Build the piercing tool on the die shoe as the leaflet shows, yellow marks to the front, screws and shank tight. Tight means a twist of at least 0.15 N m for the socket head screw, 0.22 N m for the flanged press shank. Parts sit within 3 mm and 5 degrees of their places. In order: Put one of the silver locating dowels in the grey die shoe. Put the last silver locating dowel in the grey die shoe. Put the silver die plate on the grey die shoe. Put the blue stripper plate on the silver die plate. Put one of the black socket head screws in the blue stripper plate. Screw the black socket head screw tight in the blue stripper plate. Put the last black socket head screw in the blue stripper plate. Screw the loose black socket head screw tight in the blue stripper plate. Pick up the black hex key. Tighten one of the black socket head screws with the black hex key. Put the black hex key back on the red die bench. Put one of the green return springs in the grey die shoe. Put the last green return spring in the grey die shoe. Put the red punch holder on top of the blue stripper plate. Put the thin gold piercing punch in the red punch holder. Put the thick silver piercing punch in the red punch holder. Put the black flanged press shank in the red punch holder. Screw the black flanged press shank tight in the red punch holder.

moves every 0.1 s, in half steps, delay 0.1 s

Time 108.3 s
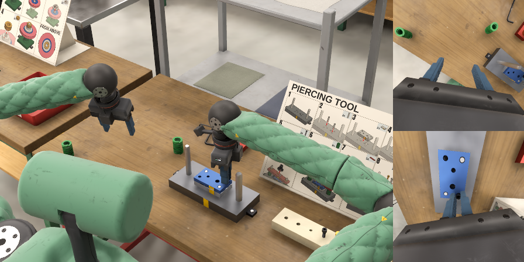C536 R509767561500600500546500589012e602724477 L434739587508595529596500472068e307712558

R500498498500616500500
R500498498502612500500
R500498498502614500500
R500498498502614500500
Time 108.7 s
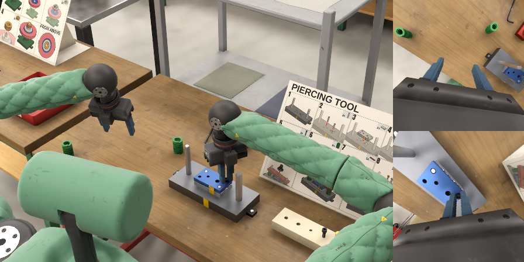C536 R509767561500600499597500526012e602724477 L434740587508595529596500472068e307712558

R500498498500612500500
R500498498500612500500e495496507
R500498498500614500500
R500498498502616500500
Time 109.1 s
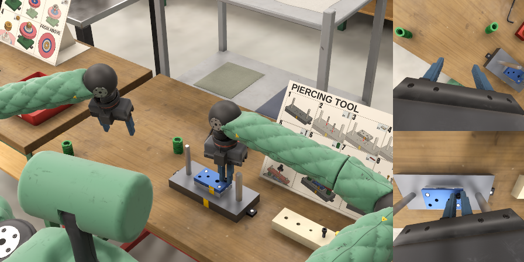C536 R509767561500600500585500447012e602723477 L434740587508595529596500472068e307712558

R500498498500616500500
R500498498500612500500
R500498498500616500500
R500498498500614500500
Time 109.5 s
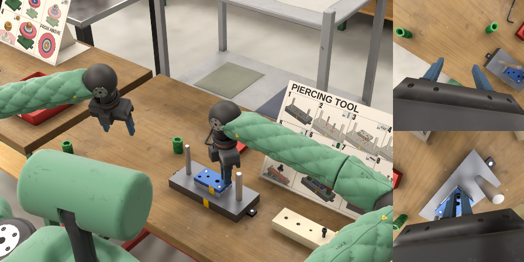C536 R509767561500600500518500402012e602723477 L434740587508595529596500472068e307712558

R500498498500580500500
R500498498500538500500
hold
hold
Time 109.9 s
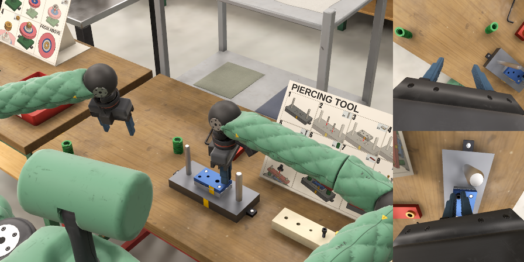C536 R509767561500600500461500408012e602723477 L434740587508595529596500472068e307712558

R500498498502496500514
R500498498502486500508
R500498498500448500500
R500498498500410500500
